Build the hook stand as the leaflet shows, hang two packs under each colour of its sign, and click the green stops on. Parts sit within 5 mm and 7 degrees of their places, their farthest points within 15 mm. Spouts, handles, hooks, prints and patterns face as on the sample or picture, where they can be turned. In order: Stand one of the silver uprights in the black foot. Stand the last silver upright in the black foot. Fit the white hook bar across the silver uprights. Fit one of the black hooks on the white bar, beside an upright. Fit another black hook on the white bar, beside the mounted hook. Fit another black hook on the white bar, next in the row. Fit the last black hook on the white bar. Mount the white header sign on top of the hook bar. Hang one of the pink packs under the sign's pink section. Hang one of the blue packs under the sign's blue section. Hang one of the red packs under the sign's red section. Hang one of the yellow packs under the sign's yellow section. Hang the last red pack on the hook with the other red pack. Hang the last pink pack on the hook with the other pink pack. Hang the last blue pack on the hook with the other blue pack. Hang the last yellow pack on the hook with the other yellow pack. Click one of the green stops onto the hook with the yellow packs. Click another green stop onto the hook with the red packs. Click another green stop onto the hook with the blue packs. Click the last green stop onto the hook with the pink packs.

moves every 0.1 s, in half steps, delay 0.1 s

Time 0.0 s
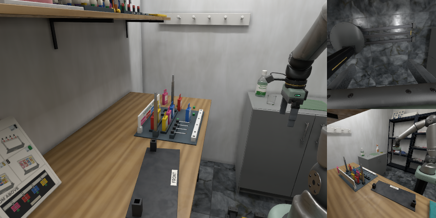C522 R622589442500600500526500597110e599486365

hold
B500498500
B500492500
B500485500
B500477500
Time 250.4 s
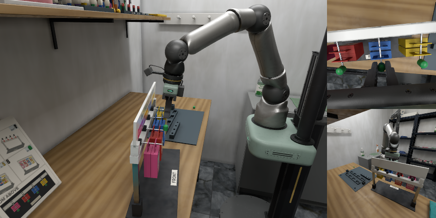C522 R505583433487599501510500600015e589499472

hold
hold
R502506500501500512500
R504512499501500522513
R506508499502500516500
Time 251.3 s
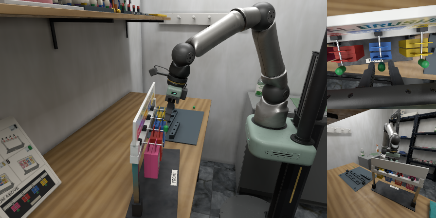C522 R506584432479598502510500600028e593497472

R506476501
R510470506504494499500
R512470516510488498500
R516476533517480494500
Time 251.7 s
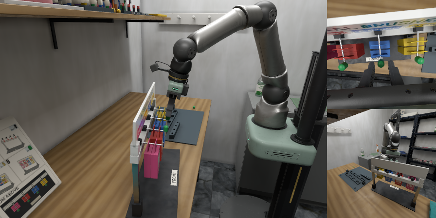C522 R507580433479598503508499600028e595495473

R523484552522472490500
R529496577527464485500
R534508597529462483500
R536514604528464481500
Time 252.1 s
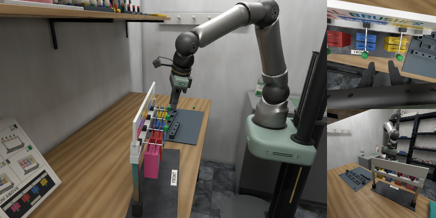C522 R512576444484598515487483598028e598493476

R535520607526466479508
R535524607526466479500
R535526607525468477500
R534528605525470475500
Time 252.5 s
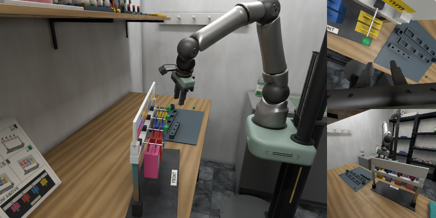C522 R518580465491595529462470587036e601491482

R532532603522470474500
R534534603522470472500
R533536601523472470500
R530540598523474470500
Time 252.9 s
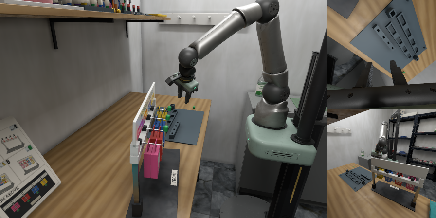C522 R527587491501589546433466566036e601490485

R530542598521474470500
R531542600520478470500
R530544598516482471500
R528544598515486476500
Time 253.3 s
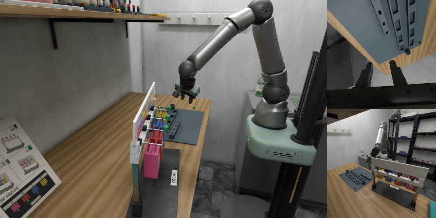C522 R533595510509580560417473549036e596492487

R528544596512488481500
R526542597510490483500
R526540599509490485500
R528538598507492486500
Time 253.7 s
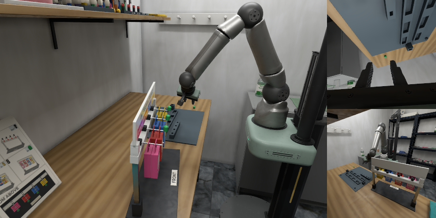C522 R539606534516570569408485536036e588496491

R526538597505494488500e463522517
R524540597506496490500
R526540597506496490500
R526542597504496493500
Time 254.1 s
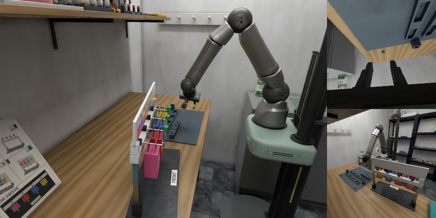C522 R545615556519565573405492531036e580501495

R526544597502496493500
R525546595502496493500
R524546591503496495500
R522546583503496497500
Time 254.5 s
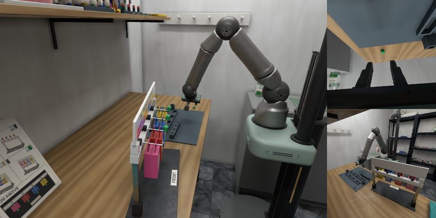C522 R551625578521562576404498529036e570509503

R520544573503498497500
R513534552
R508520531501498498500
R503508514
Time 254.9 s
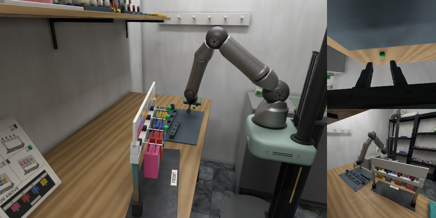C522 R555634594522560577404500527036e562519510

R501502504500500500500
hold
hold
R500504502500498500500
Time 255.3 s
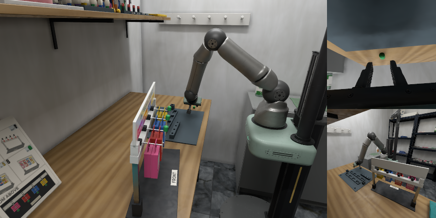C522 R555635595521560577404500527036e561521511

R504508507500494500500
R506514515500488500500
R505518521500486500500
R505524530500490500500
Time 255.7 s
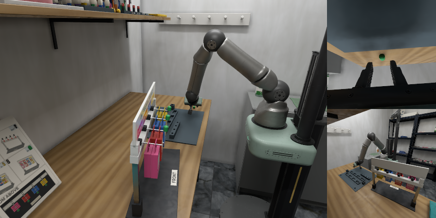C522 R556637597518560578402500522036e560522511

R508528533
R505522528500498500500
R503514520500498500464
hold
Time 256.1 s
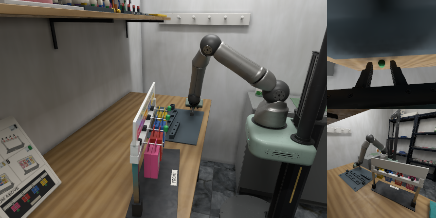C522 R557642604514560579402500517036e557528515

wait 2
R500500500
hold
R500498500
R500488498
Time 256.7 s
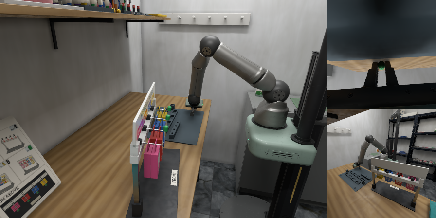C522 R557643605514560579401500517014e557528516

R498478490500502502500
R495472470499506506500
R490468449500508510500
R485466423501512512500
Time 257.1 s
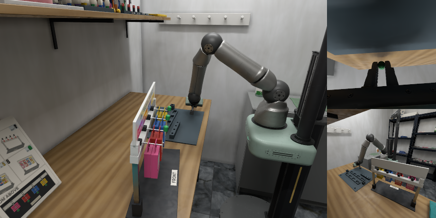C522 R557639602514560579402498519014e559524513

R481468406502514516500
R481468400500516516500
R481466400498516517500
R480468400498516517500
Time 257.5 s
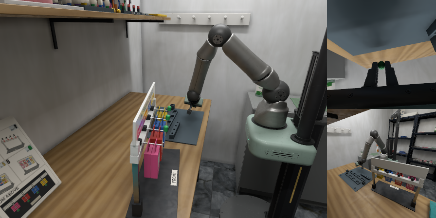C522 R553631583514561578405487528014e565514503

R479470398498516517500
R479470398498514517500
R481468398498514519500
R481468398498516517500
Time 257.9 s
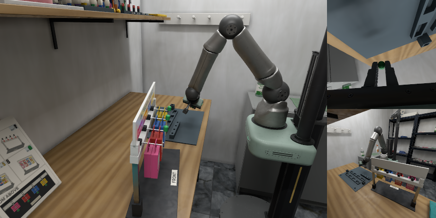C522 R549625563515564575411476538014e574506494

R479470398496516517500
R479470398496514517500
R479470398496514517500
R479470398494514518500
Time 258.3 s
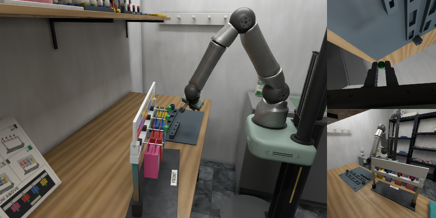C522 R545617537514568572421464549014e583500487

R479470398494514518500
R479470398494514518500
R479470398494514518500
R481470398492512518500
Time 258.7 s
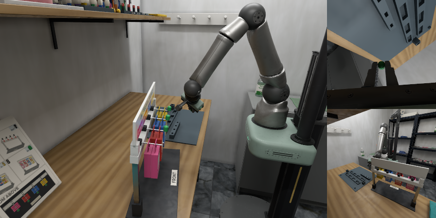C522 R541611517512572568430457557014e589497481

R481470398493512520500
R481470398492512518500
R481468398492512518500
R481468398490512519500
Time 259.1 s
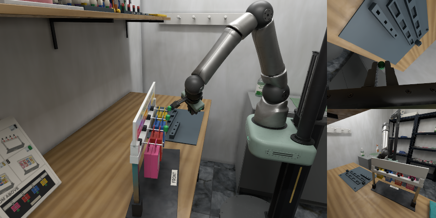C522 R536604492507578563445451567014e594495477

R481468398491512521500
R481466398491512521500
R483464397489512521500
R483464399487512522500
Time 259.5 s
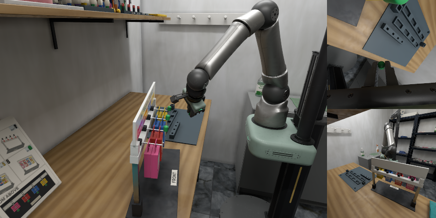C522 R532596469500582557459448575014e596495472

R483464399487512524500
R479464398486512526500
R475466397482512529500
R470468396481512531500
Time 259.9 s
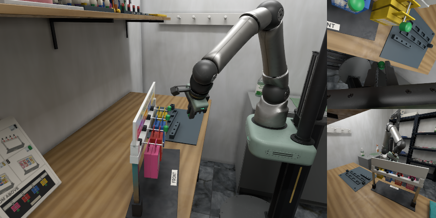C522 R529588446489587549476450583014e598496467

R464470398479510532500
R456472397476510535500
R452474398474508537500
R448478399475506539500
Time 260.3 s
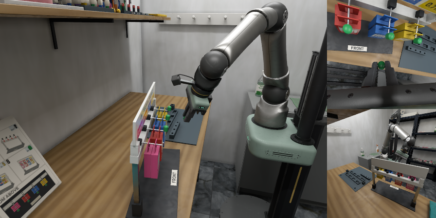C522 R521581423472589536495461592014e599498461

R447480400473506540500
R445482402473504540500
R449486410473500540500
R458492428476498535500
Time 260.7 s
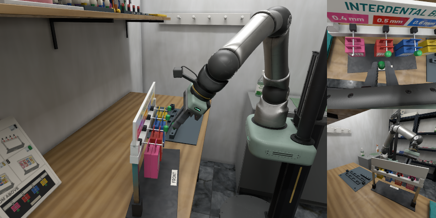C522 R510576401448583521508481598014e599502453

R470498452480498530500
R481502472486498520500
R490504486493498512500
R495502495495500505500
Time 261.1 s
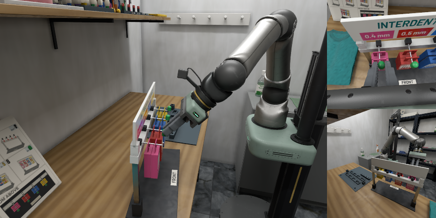C522 R503575389432573509510497599014e601504448

hold
R500500502500500500500
hold
R500504502
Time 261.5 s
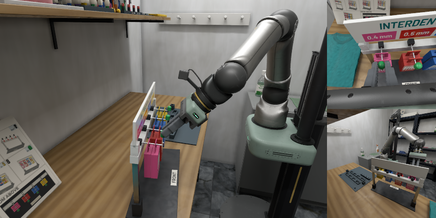C522 R503576388430571506510501600014e601504448

R500518502
R500534502500500502500
R500532502
R500522500
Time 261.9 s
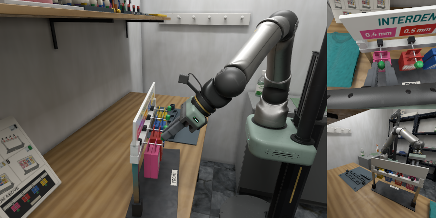C522 R503580389429570507509500600014e601505446

R500516500501500504500
R500516500501500506500
hold
hold
